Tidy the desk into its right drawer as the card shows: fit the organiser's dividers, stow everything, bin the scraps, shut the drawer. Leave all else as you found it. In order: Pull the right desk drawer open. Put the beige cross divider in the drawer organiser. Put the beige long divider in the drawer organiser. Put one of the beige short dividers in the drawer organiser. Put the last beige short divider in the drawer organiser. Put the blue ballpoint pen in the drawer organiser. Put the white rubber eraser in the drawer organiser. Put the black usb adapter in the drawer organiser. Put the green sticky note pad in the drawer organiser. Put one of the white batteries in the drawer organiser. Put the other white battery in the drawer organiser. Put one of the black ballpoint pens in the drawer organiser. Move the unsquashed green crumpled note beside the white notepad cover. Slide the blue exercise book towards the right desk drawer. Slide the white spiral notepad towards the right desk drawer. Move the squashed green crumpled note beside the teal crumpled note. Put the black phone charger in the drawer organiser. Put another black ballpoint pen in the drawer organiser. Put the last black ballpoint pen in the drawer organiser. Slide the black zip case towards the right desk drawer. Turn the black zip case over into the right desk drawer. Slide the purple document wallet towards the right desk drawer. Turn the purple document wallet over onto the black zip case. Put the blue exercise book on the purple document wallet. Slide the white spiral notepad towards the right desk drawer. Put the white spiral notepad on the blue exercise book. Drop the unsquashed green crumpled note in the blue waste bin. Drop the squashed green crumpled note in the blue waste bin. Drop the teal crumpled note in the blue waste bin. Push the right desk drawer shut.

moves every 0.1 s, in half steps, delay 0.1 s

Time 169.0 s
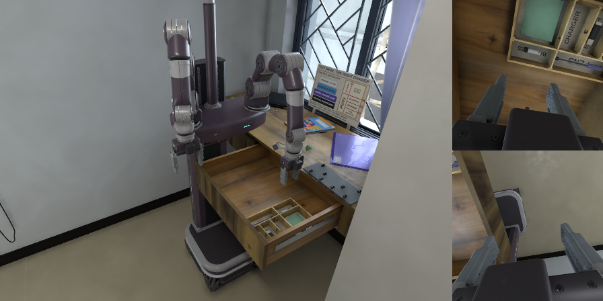C532 R465660472500600500414500450094e462540502 L574691492500600500418500443060e564569516

L581488611502432500534
L584496616502428500500
L582498617502428498500
L575498622502424498500
L568496626502422498500
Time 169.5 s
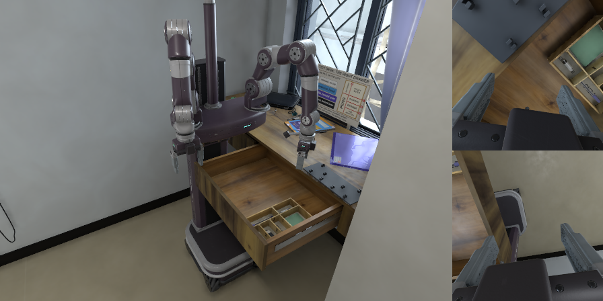C532 R465660473500600500414500450094e462540502 L594686518499600499463499407094e579562534

L563496629502422498500
L557496630502420498500
L549496634502418498500
L536496638502418498500
L517498641504418499500
